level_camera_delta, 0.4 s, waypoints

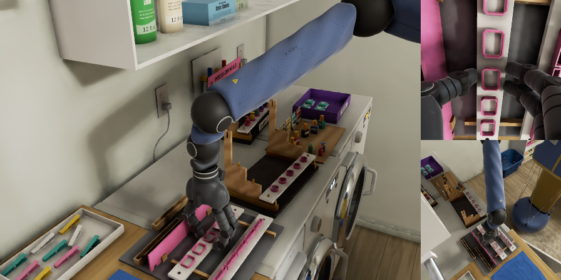R -26 687 796, 2 100 -1, 85 -2 -53, 36, tips 0 -29 176, 15 29 178, -15 29 178. Camera 720, -2 46 89, 100 4 0

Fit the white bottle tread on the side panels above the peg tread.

R508462492500500500485t500523491i500483495m500483494
